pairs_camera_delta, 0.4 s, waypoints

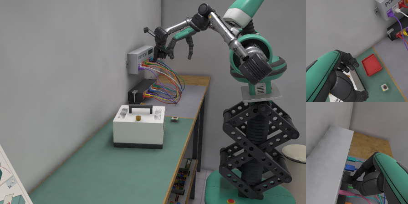R 11 -253 1910, -35 83 44, 43 -28 86, 0, tips 11 40 124, 16 55 125, 6 44 70, -10 41 62, -21 39 56. L 125 -205 1409, -1 95 30, 98 8 -21, 61, tips 15 -9 125, 21 -85 126, 4 -85 125, -12 -86 122, -27 -87 110. Base. Camera 538, 1 -95 -30

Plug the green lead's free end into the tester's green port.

R: position x=+1 y=+1 z=+0 rotation rx=+0.0 ry=-0.1 rz=+0.2 thumb thumb_x=+4 thumb_y=-4 thumb_z=+1 index index_x=+0 index_y=+3 index_z=+0 middle middle_x=+0 middle_y=+0 middle_z=+3 ring ring_x=+0 ring_y=+0 ring_z=+2 little little_x=+0 little_y=+0 little_z=+2 | L: position x=-2 y=+0 z=+1 rotation rx=-0.1 ry=+0.0 rz=-0.1 grip=+1 thumb thumb_x=+0 thumb_y=+0 thumb_z=+0 index index_x=+0 index_y=+1 index_z=+0 middle middle_x=+0 middle_y=+0 middle_z=+0 ring ring_x=+0 ring_y=+0 ring_z=+0 little little_x=+0 little_y=+0 little_z=+0 | base forward=+0 left=+0 turn_left=+0.0
